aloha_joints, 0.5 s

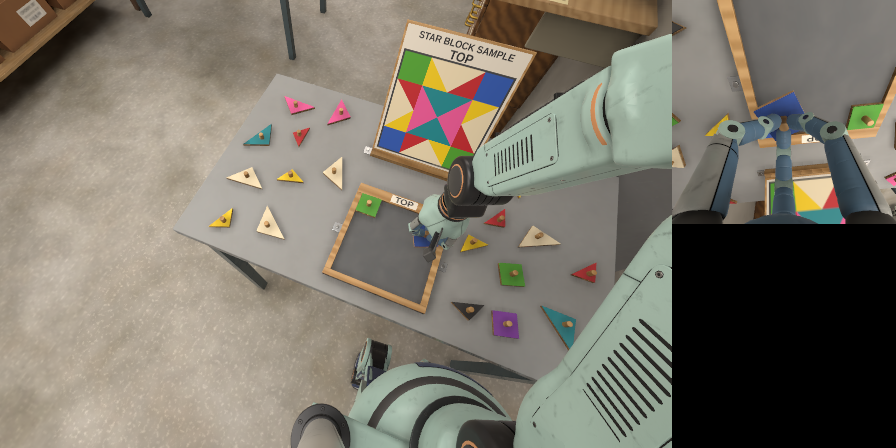R joints -19 21 133 -4 15 -32, 333 127 84, 6 4 -100, 59 81 7, 7, tips 0 -12 146, 10 6 146, -9 5 146. Torso joints 287. Base. Head 21 67. Camera 26 231 714, 37 14 -92, 36 -93 0
[-0.331, 0.368, 2.316, -0.064, 0.270, -0.551, 0.05, 0.000, -0.012, 0.146, 0.010, 0.006, 0.146, -0.009, 0.005, 0.146, 0.287, 0.000, 0.000, 0.000, 0.366, 1.167]

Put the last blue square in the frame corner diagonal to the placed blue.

[-0.730, 0.376, 2.360, -0.444, 0.266, 0.514, 0.00, 0.000, -0.003, 0.141, -0.003, -0.003, 0.138, 0.002, -0.001, 0.139, 0.287, 0.000, 0.000, 0.000, 0.366, 1.166]
